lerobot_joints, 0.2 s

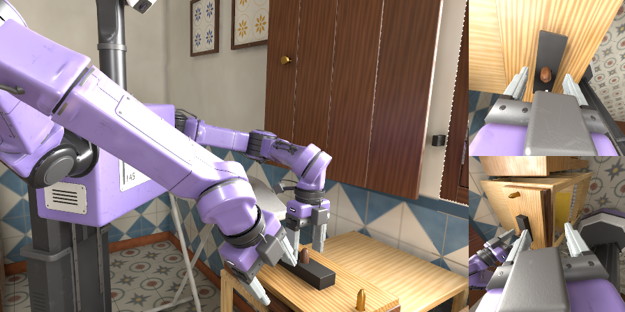R joints 149 44 16 120 -26 -26 52, 492 -180 167, 28 50 -82, -41 -71 -57, 70. L joints 79 26 98 89 -63 -113 60, 520 65 109, -1 0 -100, -64 -77 0, 72. Torso joints 704. Base. Camera 585 -712 476, -30 94 -19, 95 31 2
{"right_j1.pos": 148.7, "right_j2.pos": 44.1, "right_j3.pos": 16.1, "right_j4.pos": 120.0, "right_j5.pos": -26.4, "right_j6.pos": -26.4, "right_j7.pos": 52.4, "right_grip.pos": 75, "left_j1.pos": 78.6, "left_j2.pos": 26.0, "left_j3.pos": 97.7, "left_j4.pos": 88.9, "left_j5.pos": -62.9, "left_j6.pos": -113.0, "left_j7.pos": 59.6, "left_grip.pos": 76, "t1.pos": 703.8, "forward.pos": 0.0, "left.pos": 0.0, "turn_left.pos": 0.0}

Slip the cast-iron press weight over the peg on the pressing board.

{"right_j1.pos": 148.6, "right_j2.pos": 44.0, "right_j3.pos": 16.1, "right_j4.pos": 120.1, "right_j5.pos": -26.4, "right_j6.pos": -26.3, "right_j7.pos": 52.5, "right_grip.pos": 75, "left_j1.pos": 83.9, "left_j2.pos": 31.9, "left_j3.pos": 98.1, "left_j4.pos": 96.8, "left_j5.pos": -54.7, "left_j6.pos": -117.6, "left_j7.pos": 64.4, "left_grip.pos": 81, "t1.pos": 704.5, "forward.pos": 0.3, "left.pos": 0.0, "turn_left.pos": 0.0}
